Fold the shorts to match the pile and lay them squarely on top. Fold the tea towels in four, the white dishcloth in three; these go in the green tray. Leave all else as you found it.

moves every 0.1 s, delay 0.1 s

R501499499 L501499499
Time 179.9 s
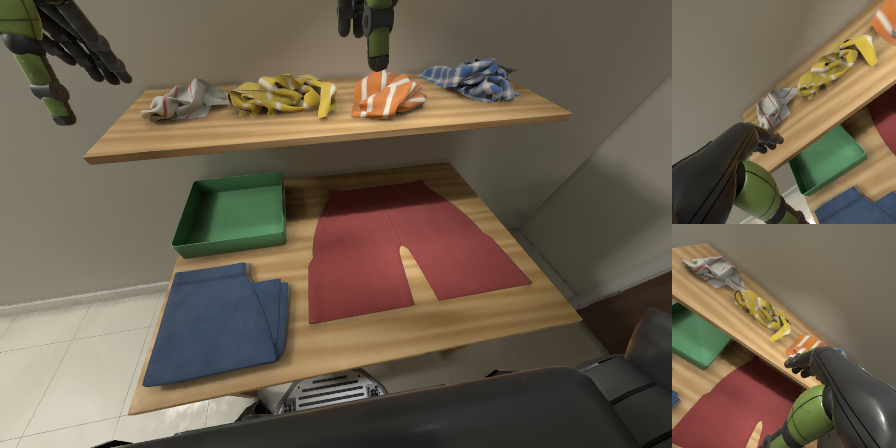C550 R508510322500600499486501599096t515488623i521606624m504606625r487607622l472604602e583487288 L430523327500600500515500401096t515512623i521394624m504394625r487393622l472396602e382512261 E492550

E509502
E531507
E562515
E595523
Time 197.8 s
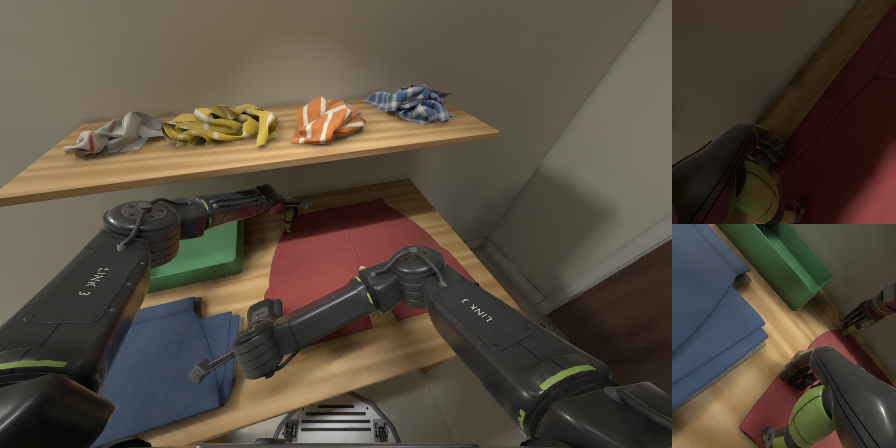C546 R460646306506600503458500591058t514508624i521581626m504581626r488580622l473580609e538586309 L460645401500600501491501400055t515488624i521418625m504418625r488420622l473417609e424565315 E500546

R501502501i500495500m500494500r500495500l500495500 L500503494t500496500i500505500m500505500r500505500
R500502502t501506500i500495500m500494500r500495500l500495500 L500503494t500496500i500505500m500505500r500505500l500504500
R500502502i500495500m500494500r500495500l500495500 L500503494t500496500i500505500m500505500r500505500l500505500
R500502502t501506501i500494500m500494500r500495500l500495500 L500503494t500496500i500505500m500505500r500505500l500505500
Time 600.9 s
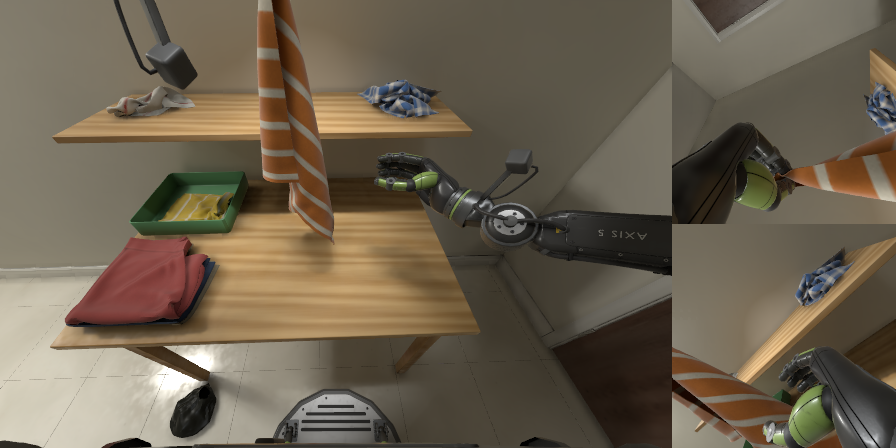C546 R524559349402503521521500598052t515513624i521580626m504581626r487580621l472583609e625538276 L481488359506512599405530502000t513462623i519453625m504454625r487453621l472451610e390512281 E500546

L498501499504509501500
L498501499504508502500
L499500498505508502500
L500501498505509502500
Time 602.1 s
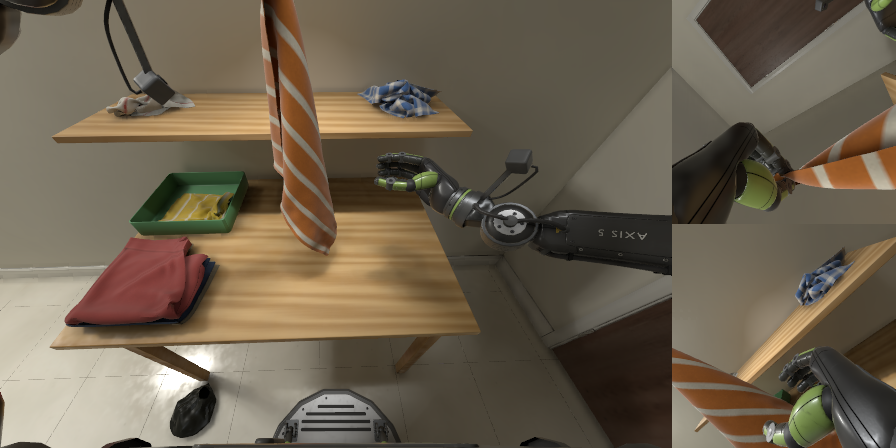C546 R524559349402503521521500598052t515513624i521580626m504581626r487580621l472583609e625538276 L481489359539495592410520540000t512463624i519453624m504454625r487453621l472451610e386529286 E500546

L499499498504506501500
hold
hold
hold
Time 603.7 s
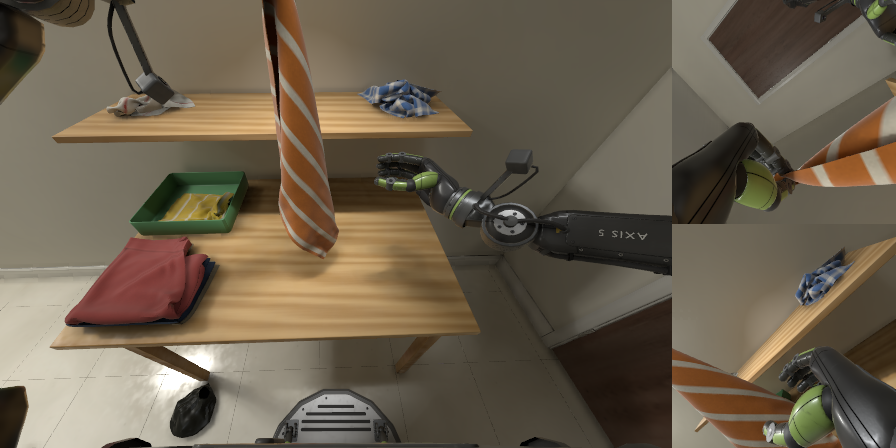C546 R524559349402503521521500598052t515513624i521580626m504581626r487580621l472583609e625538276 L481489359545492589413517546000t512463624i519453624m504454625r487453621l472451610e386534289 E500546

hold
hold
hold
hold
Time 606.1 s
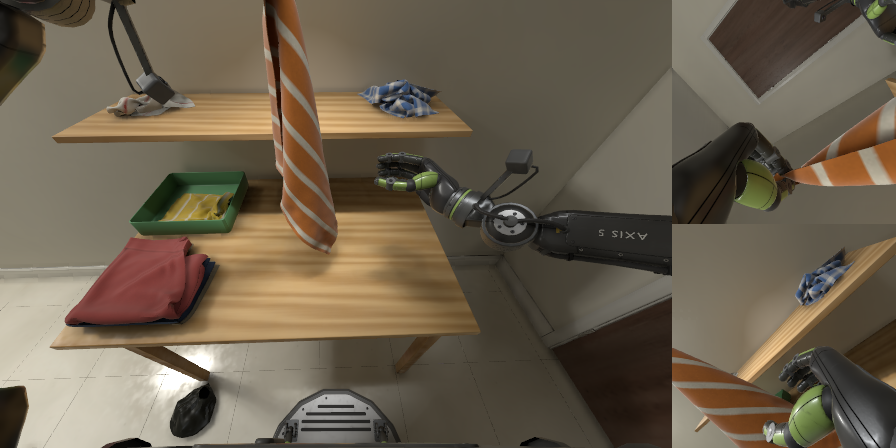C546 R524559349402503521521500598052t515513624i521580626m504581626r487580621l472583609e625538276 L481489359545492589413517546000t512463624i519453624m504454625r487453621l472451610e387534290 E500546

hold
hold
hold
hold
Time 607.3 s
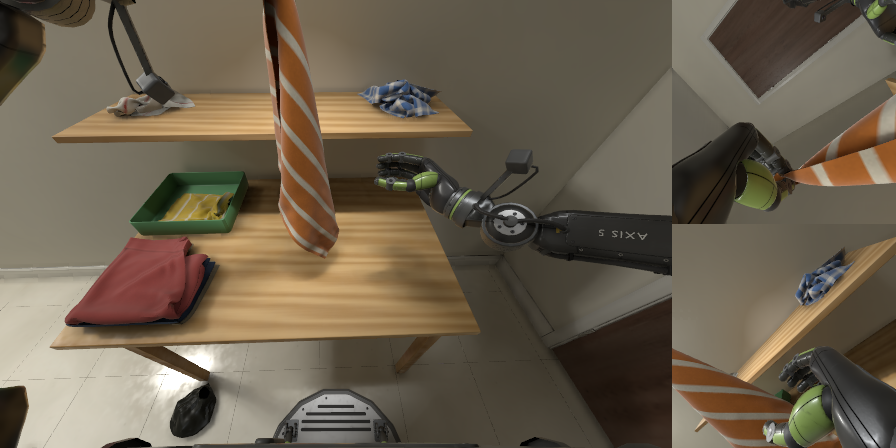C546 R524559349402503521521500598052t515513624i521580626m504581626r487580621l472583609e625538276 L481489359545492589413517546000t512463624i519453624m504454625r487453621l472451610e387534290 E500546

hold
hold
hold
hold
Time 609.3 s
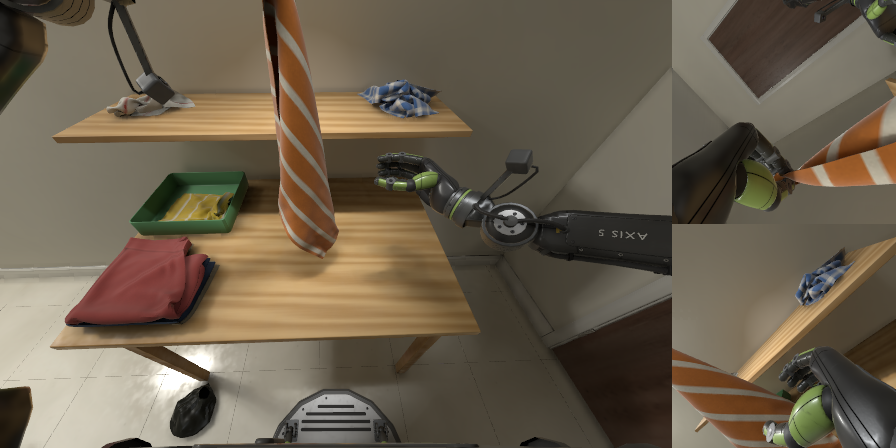C546 R524559349402503521521500598052t515513624i521580626m504581626r487580621l472583609e625538276 L481489359545492589413517546000t512463624i519453624m504454625r487453621l472451610e388538292 E500546

Le509517513
Le509517512
Le511518513
L500498498501498500500e507511508
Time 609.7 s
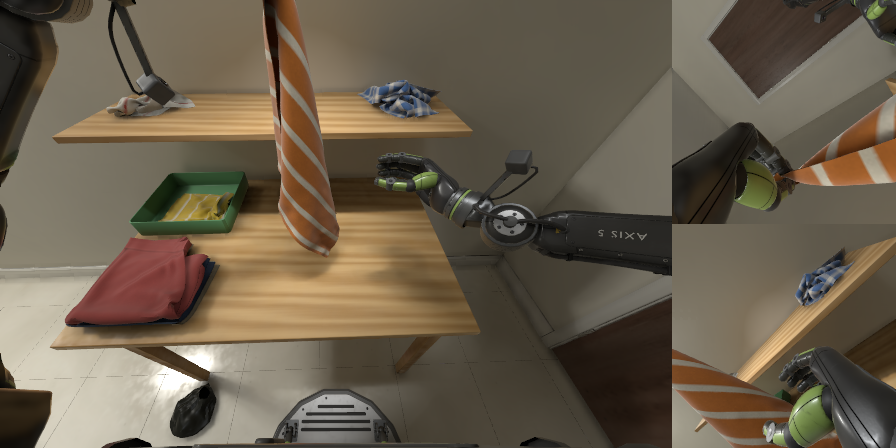C546 R524559349402503521521500598052t515513624i521580626m504581626r487580621l472583609e625538276 L481490359545492589413518546000t512463624i519453624m504454625r487453621l472451610e392546298 E500546

L500499498500496500500e502502502
L501498498500494500500e498497498
L501499498500494500500
L501499498500494500500
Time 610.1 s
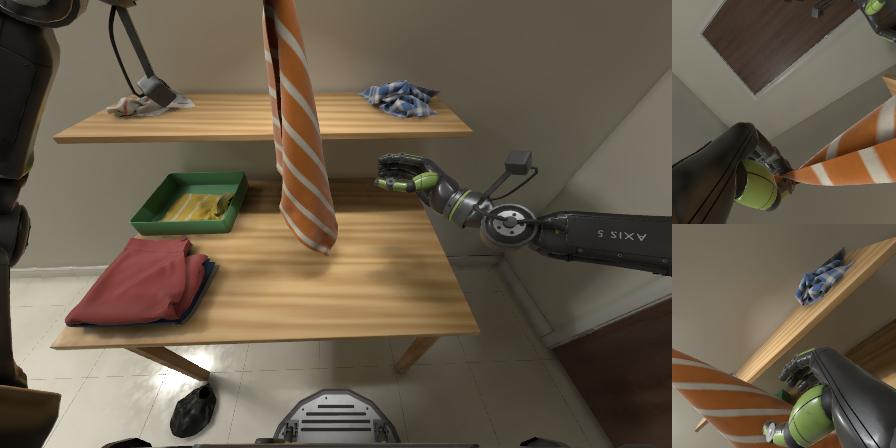C546 R524559349402503521521500598052t515513624i521580626m504581626r487580621l472583609e625538275 L481489359539492592410518540000t512463624i519453624m504454625r487453621l472451610e392545297 E500546

L501499498500493500500
L501499498500493500500
L501500498500493500500
L501499498501493501500
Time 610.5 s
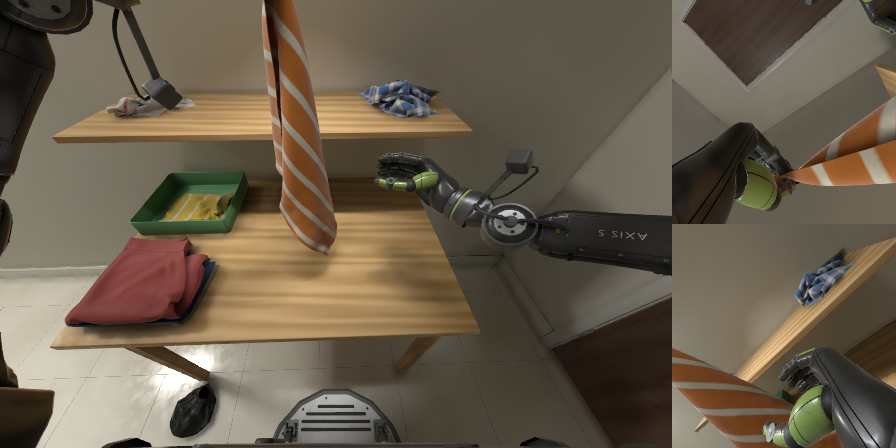C546 R524559349402503521521500598052t515513624i521580626m504581626r487580621l472583609e625538276 L481489359529492595406518530000t512462624i519453624m504454625r487453621l472451610e391542296 E500546

L501499498500492501500e501493500
L501499498500492500500
L501499498500492500500
L501500499500491500500
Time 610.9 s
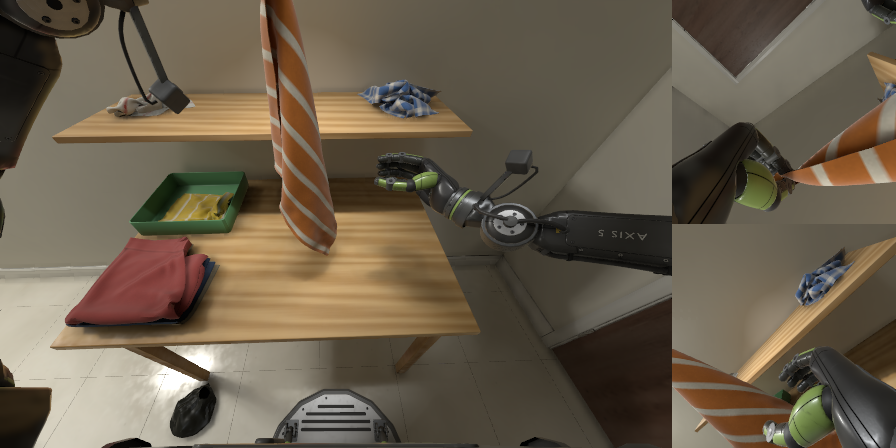C546 R524559349402503521521500598052t515513624i521580626m504581626r487580621l472583609e625538276 L481489359518492598403517519000t512462623i519453625m504454625r487453621l472451610e392540297 E500546

L501499498500491500500
L501499498500491500500
L501498498501491500500
L502499498501491500500
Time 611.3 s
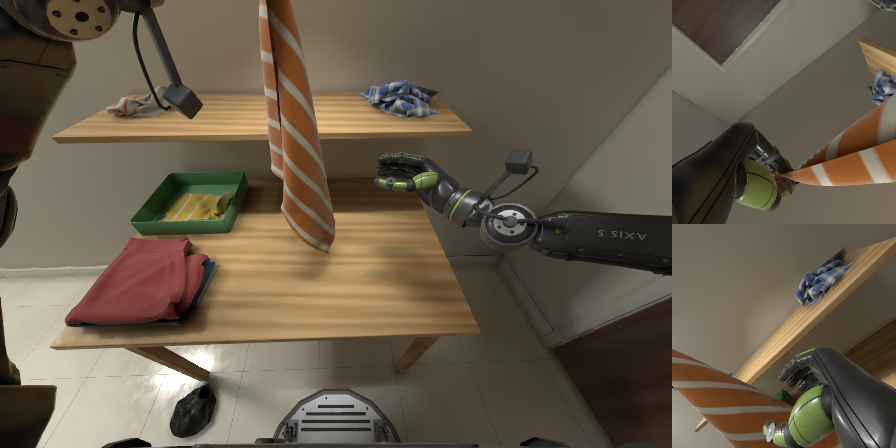C546 R524559349402503521521500598052t515513624i521580626m504581626r487580621l472583609e625538276 L481489359504492600402517505000t512462623i519453625m504454625r487453621l472451610e396538300 E500546

L501499499500491500500
L501499499500492500500
L501499499500492500500
L501499499500492500500
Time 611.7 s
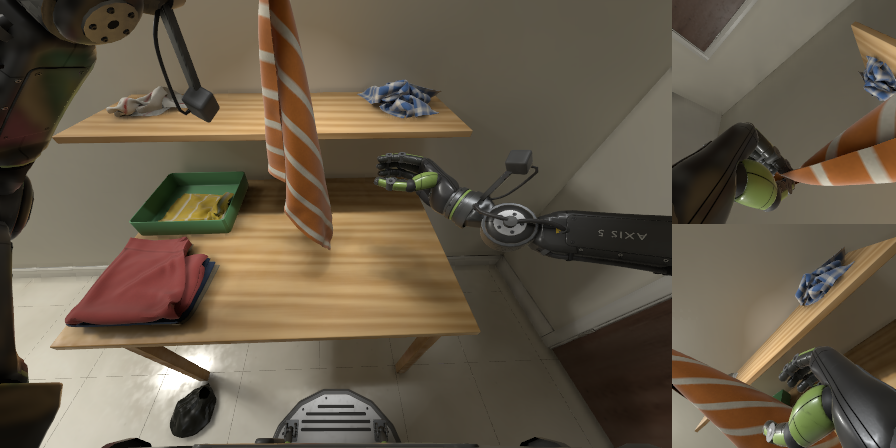C546 R524559349402503521521500598052t515513624i521580626m504581626r487580621l472583609e625538276 L481489359491492599402518493000t512462623i519453625m504454625r487453621l472451610e400536303 E500546

L500499498500492500500
L500499498500492501500
L500499499500493501500
L500499499500494500500
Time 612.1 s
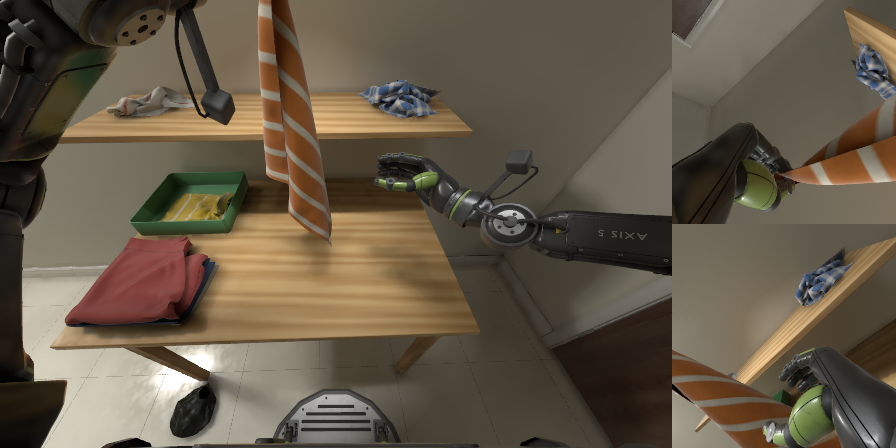C546 R524559349402503521521500598052t515513624i521580626m504581626r487580621l472583609e625538276 L481489359481492598403517482000t512462623i519452625m504454625r487453621l472451610e403534304 E500546

L500499499500494500500
L501499499500494500500
L500499499501494500500
L500498498501496500500
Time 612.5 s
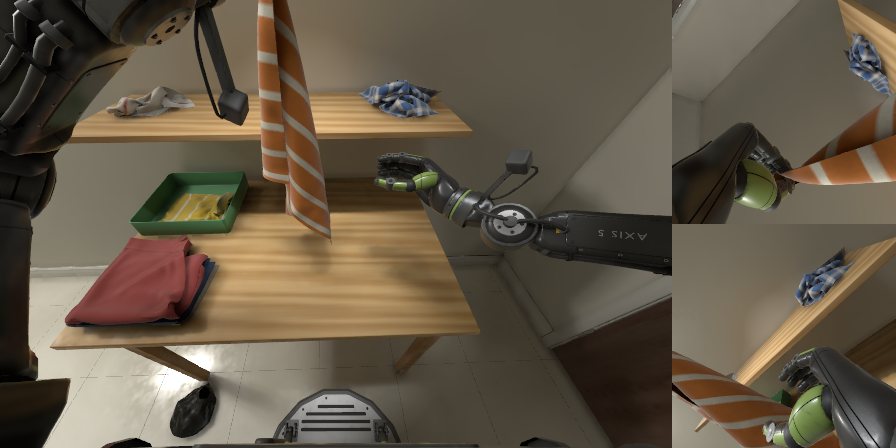C546 R524559349402503521521500598052t515513624i521580626m504581626r487580621l472583609e625538276 L482489359470492595405517472000t512462623i519452625m504454625r487453621l472451610e408531306 E500546

L499498498500498500500
hold
hold
hold
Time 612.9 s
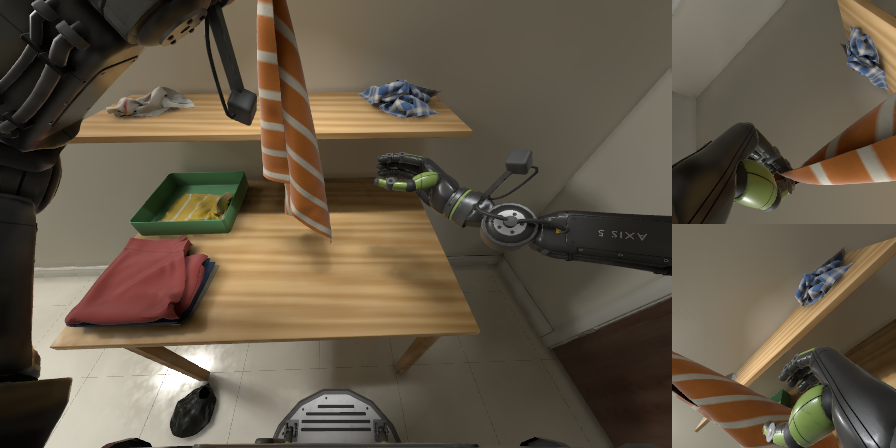C546 R524559349402503521521500598052t515513624i521580626m504581626r487580621l472583609e625538276 L481489358468491594406517469000t513462623i519452625m504454625r487453621l472451610e408530307 E500546

hold
hold
L499500499
hold
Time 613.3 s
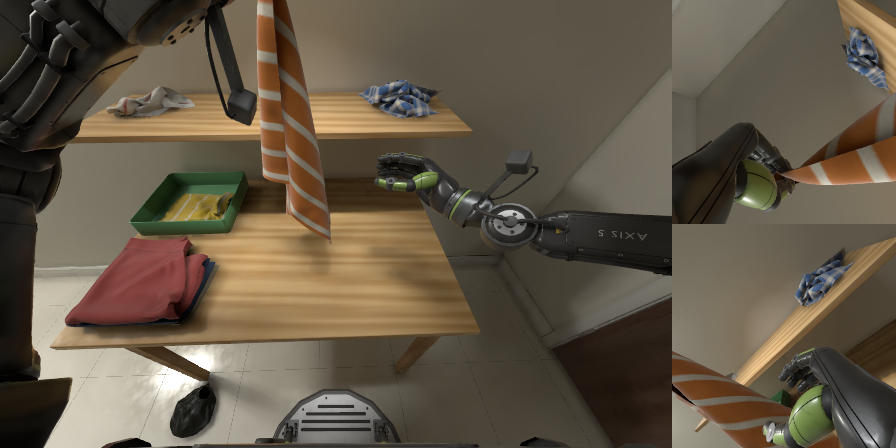C546 R524559349402503521521500598052t515513624i521580626m504581626r487580621l472583609e625538276 L481489358468491594406517469000t512462623i519452625m504454625r487453621l472451610e408530307 E500546

hold
hold
hold
hold
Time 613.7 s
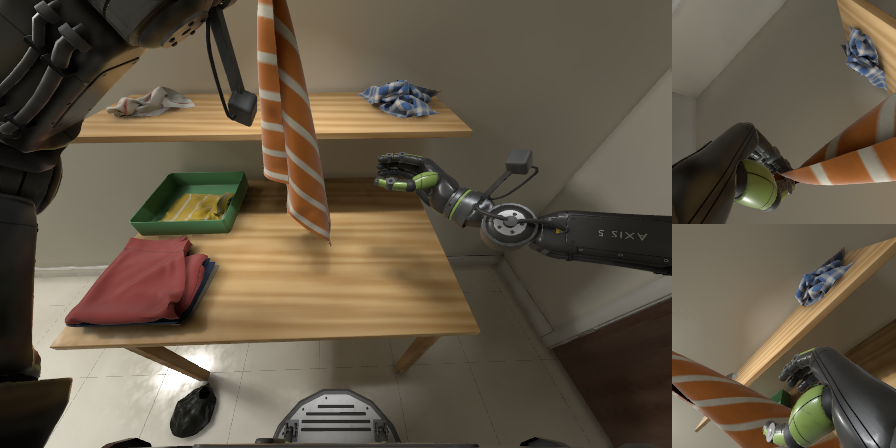C546 R524559349402503521521500598052t515513624i521580626m504581626r487580621l472583609e625538276 L481489359468491594406517469000t513462623i519452625m504454625r487453621l472451610e408530307 E500546

hold
hold
hold
hold
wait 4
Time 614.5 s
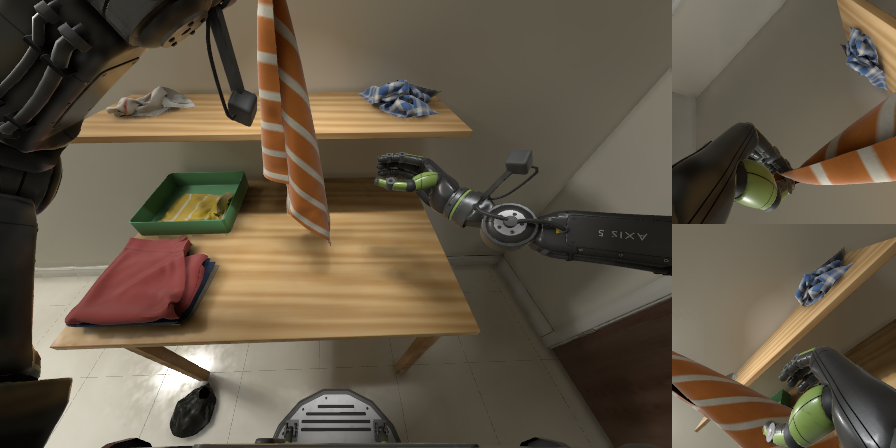C546 R524559349402503521521500598052t515513624i521580626m504581626r487580621l472583609e625538276 L481489359468491594406517469000t513462623i519452625m504454625r487453621l472451610e408530307 E500546

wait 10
R498499498
R494500495500502500500
R490501491500503500500
R488502489500503500500
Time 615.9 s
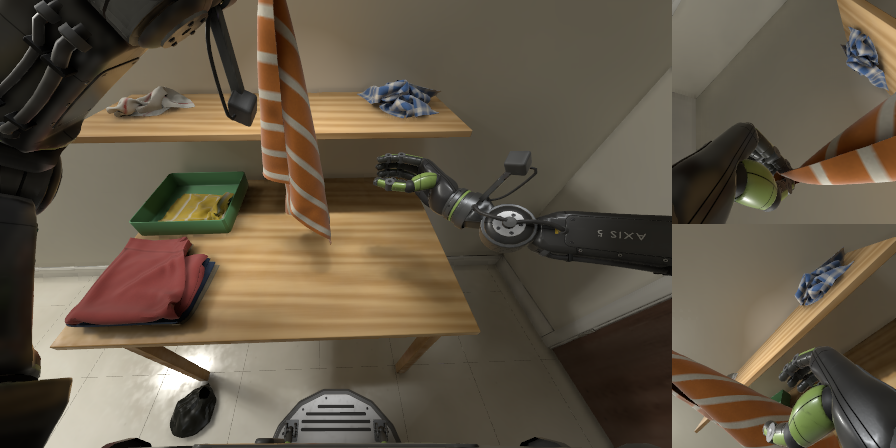C546 R523560348403503523523500597052t515513624i521580626m504581626r487580621l472583609e624537277 L481489359468491594406517469000t513462623i519452625m504454625r487453621l472451610e408530307 E500546

R488501489500504500500
R488501490500504500500
R487502490501504500500
R486502491501504501500
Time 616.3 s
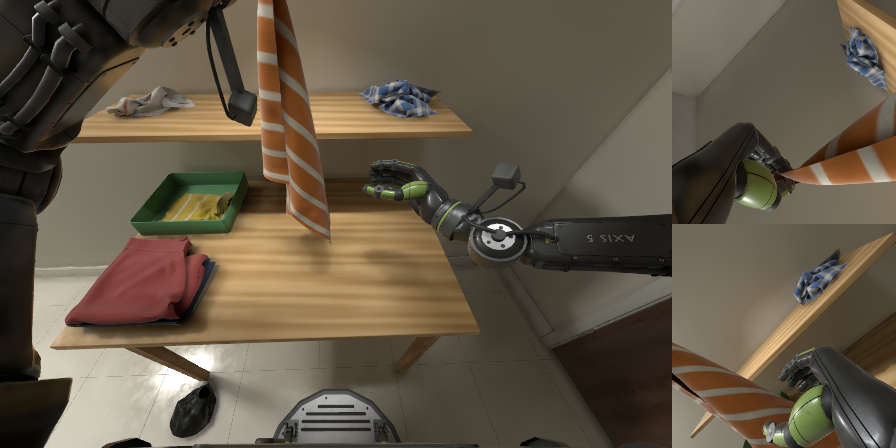C546 R518560344404503528528500596052t515513624i521580626m504581626r487580621l472583609e620535282 L481489359468491594406517469000t513462623i519452625m504454625r487453621l472451610e408530307 E500546

R486501491500504501500
R485501491500504500500
R485501491500504500500
R484501492500505501500
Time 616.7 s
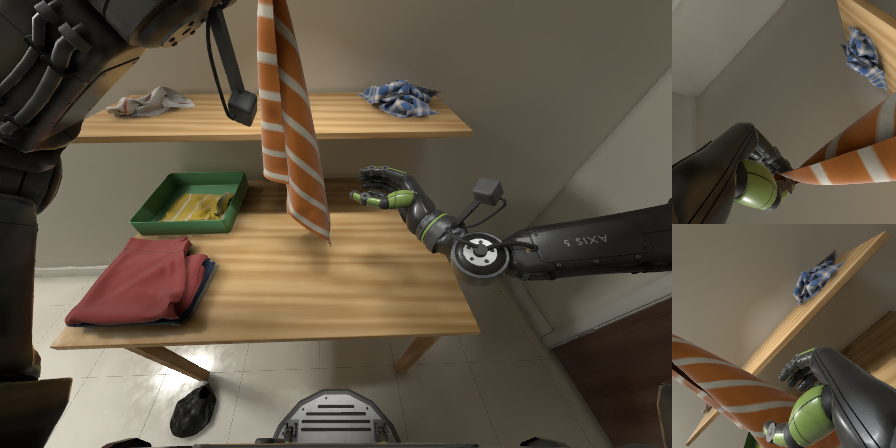C546 R512561341406502534534500594052t515513624i521580626m504581626r487580621l472583609e614533291 L481489359468492594406517469000t513462623i519452625m504454625r487453621l472451610e408530307 E500546

R483502493501505501500
R483501494501505501500
R482501494500505500500 L499499499
R482500495500505500500e470498522
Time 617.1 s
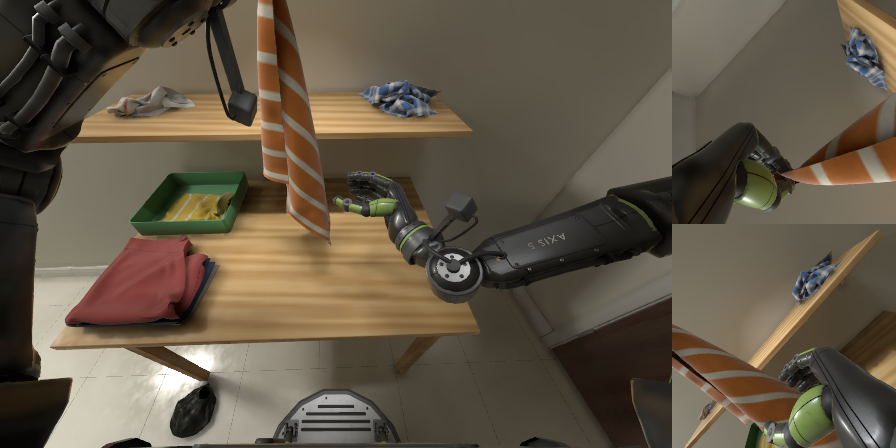C546 R505562339409501542542500591052t515513624i521580626m504581626r487580621l472583609e603534301 L481489359468492594406517469000t513462623i519452625m504454625r487453621l472451610e408530307 E500546

R482500496500505501500
R481499498501505501500
R480499499501504500500
R479499500500504500500
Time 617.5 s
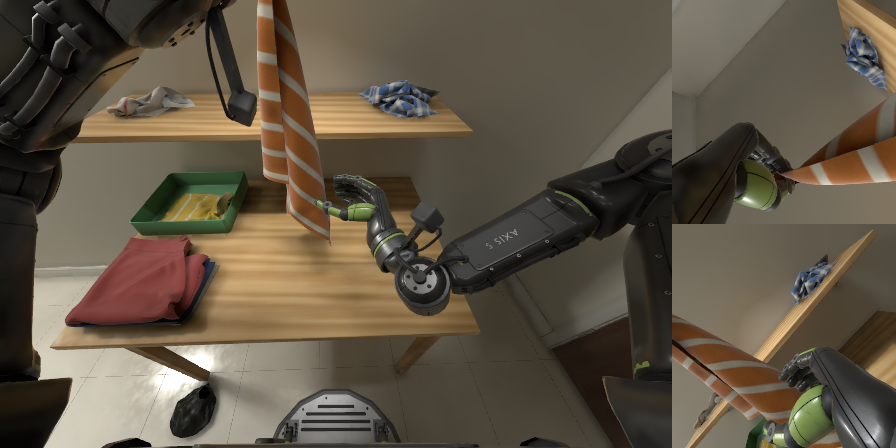C546 R497563338412500548548500588052t515513624i521580626m504581626r487580621l472583609e589535310 L481489359468492594406517469000t513462623i519452625m504454625r487453621l472451610e408531307 E500546

R479499500500504500500
R480499501500504500500
R481498502500504500500
R484499503500504500500
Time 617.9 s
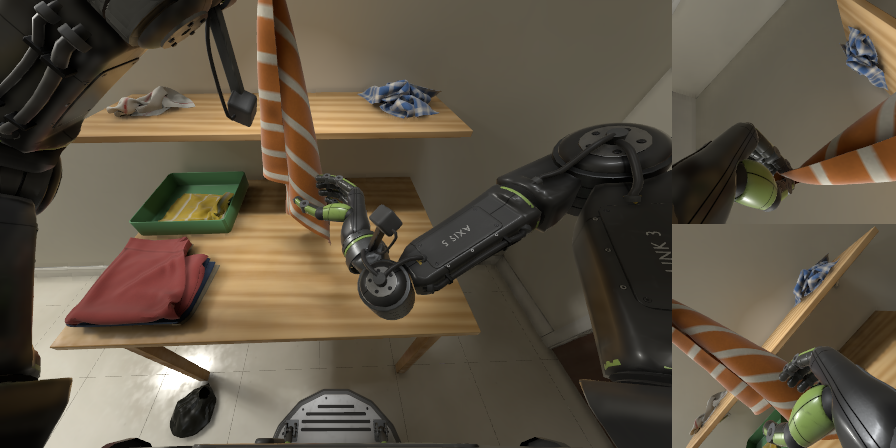C546 R488563339416500554554500584052t515513624i521580626m504581626r487580621l472583609e576536315 L481490359468492594406517469000t513462623i519452625m504454625r487453621l472451610e409530307 E500546

R488499503500503500500
R492499504500502501500
R496499506
R497499508500501500500
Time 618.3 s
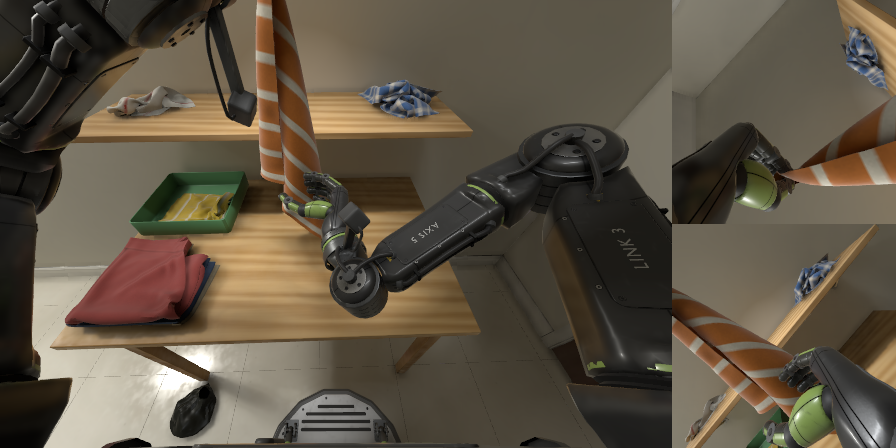C546 R483563342418500557557500582052t515513624i521580626m504581626r487580621l472583609e571537316 L481489359468492594406517469000t513462623i519452625m504454625r487453621l472451610e409530307 E500546

R498498510
R498498511
R498499513
R499499514
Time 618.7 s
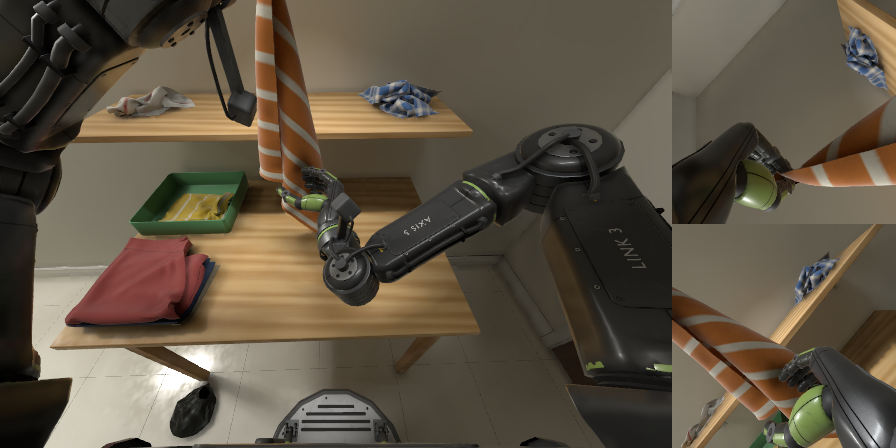C546 R482563347418500558558500582052t515513624i521580626m504581626r487580621l472583609e571537316 L481489359468492594406517469000t512462623i519452625m504454625r487453621l472451610e409531307 E500546

R500499513
R501498507
hold
R501499499
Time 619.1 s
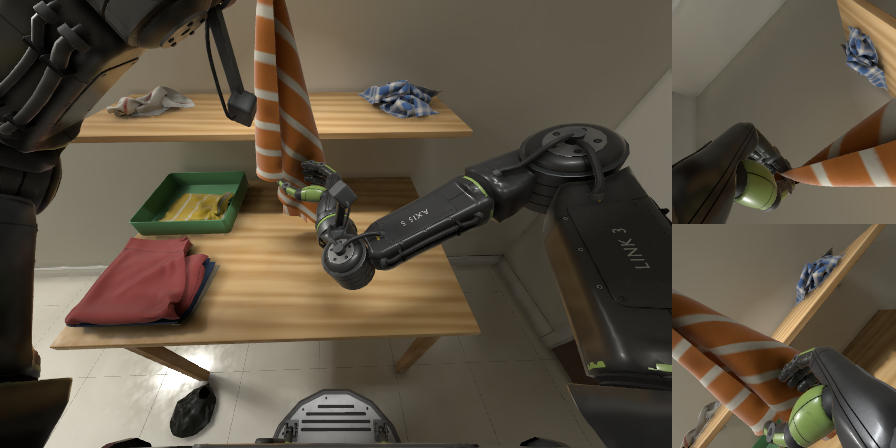C546 R482563351418500558558500582052t515513624i521580626m504581626r487580621l472583609e572536316 L481490359468492594406517469000t512462623i519452625m504454625r487453621l472451610e409530306 E500546

hold
hold
hold
hold
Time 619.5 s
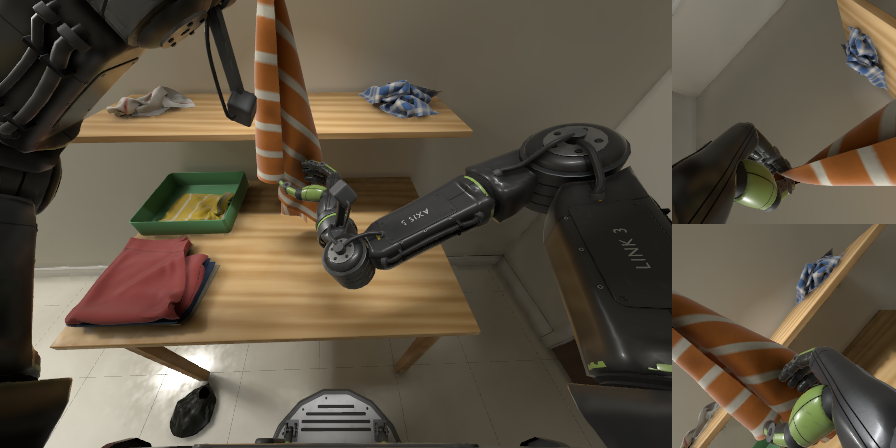C546 R482563352418500558558500582052t515513624i521580626m504581626r487580621l472583609e572537316 L481489358468492594406517469000t512462623i519452625m504454625r487453621l472451610e409530307 E500546

R501499499
hold
hold
hold
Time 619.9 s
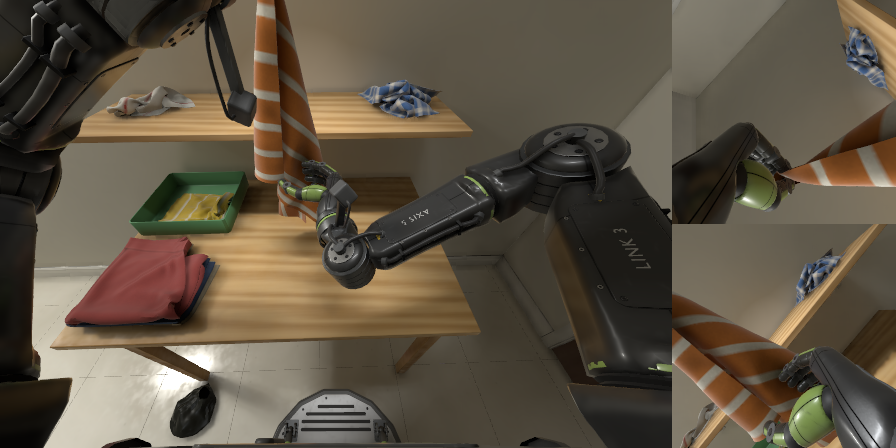C546 R482563352418500558558500582052t515513624i521580626m504581626r487580621l472583609e572537316 L481489359468492594406517469000t512462623i519452625m504454625r487453621l472451610e409530307 E500546

hold
hold
hold
hold
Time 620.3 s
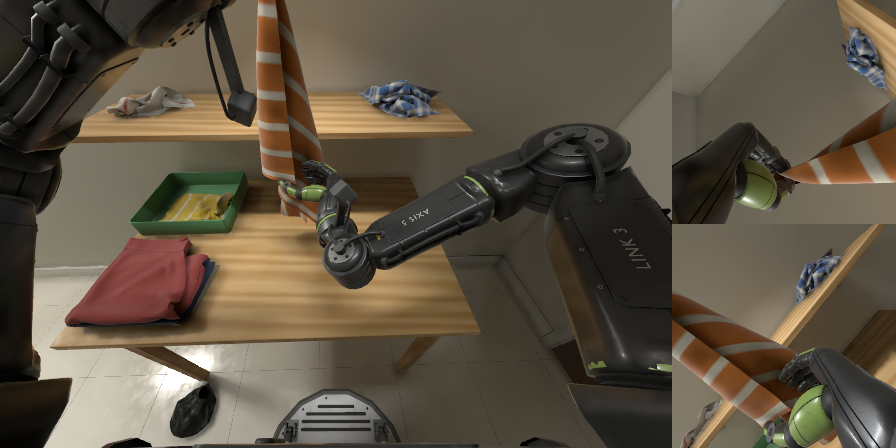C546 R482563352418500558558500582052t515513624i521580626m504581626r487580621l472583609e572537316 L481489359468492594406517469000t512462623i519452625m504454625r487453621l472451610e409530307 E500546

hold
hold
hold
hold
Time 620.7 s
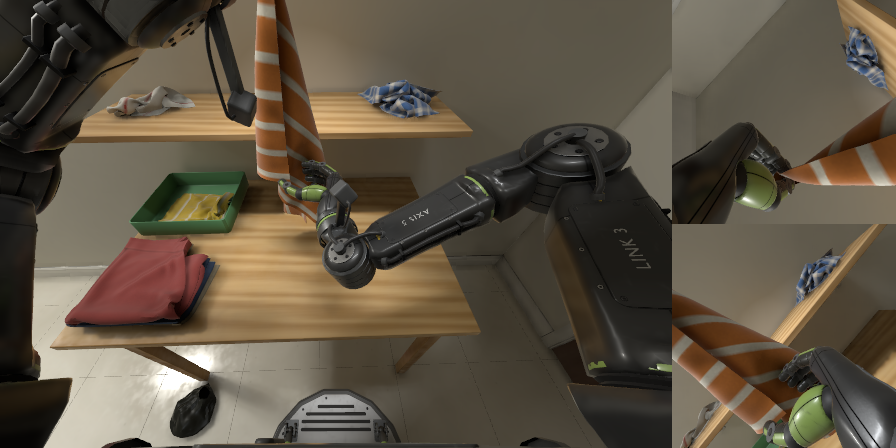C546 R482563352418500558558500582052t515513624i521580626m504581626r487580621l472583609e572537316 L481489359468492594406517469000t512462623i519452625m504454625r487453621l472451610e409530307 E500546

hold
hold
hold
hold
